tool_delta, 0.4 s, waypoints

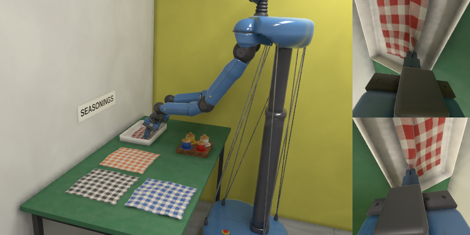R -107 780 2138, -39 91 12, -87 -41 28, 2. L -167 781 1948, -39 91 13, 87 41 -27, 3. Base. Camera 1614, 1 31 95, 100 -4 0

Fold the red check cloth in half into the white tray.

R500495500500500500501 L501505500500500500497 B500500500
